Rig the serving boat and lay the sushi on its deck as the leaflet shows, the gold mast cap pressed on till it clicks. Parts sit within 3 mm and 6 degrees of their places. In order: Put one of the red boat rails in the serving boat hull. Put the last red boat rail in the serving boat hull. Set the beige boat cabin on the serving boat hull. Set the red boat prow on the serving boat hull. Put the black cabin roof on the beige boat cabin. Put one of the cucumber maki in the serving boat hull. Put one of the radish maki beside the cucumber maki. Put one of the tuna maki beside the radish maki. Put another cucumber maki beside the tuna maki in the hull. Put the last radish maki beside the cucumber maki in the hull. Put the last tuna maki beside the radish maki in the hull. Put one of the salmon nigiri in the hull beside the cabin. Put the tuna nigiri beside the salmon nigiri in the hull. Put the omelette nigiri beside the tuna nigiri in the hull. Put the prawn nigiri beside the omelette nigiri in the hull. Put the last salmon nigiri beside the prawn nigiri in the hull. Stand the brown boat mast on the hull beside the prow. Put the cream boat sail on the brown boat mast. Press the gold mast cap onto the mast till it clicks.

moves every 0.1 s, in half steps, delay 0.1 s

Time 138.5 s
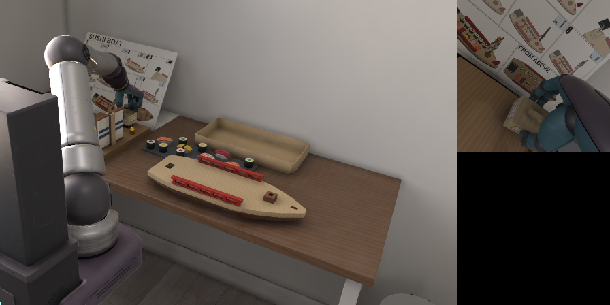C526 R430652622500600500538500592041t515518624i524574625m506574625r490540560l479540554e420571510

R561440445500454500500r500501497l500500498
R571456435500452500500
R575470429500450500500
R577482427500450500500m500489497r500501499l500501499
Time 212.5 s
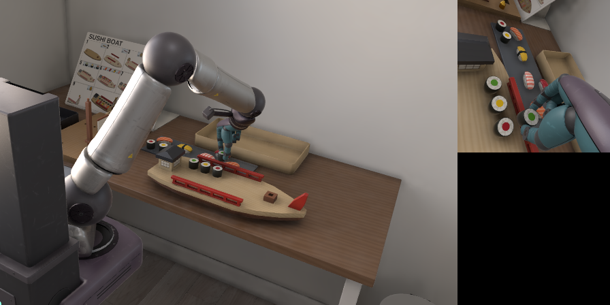C526 R518647542500600500471500596012t515527624i515565626m507543569r490541561l478540555e482553455

R520530461500506500500e504504492
hold
R502508494500502500500
hold
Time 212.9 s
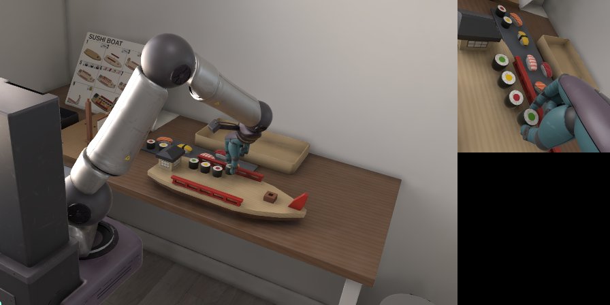C526 R522652535500600500474500597012t515527624i515565626m507543569r490541561l478540555e482554453

hold
R498498498
R498500498
R498510500
R500524502
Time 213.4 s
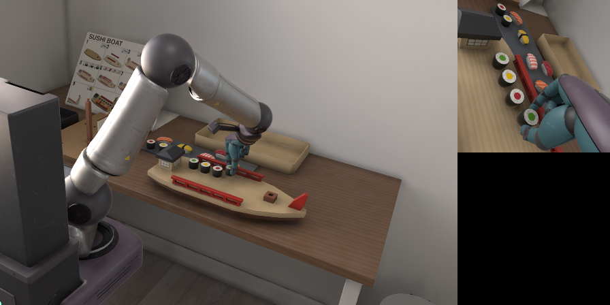C526 R522652535500600500475500597012t515527624i515565626m507543569r490541561l478540555e482554454

R500528502
R500526500
hold
hold
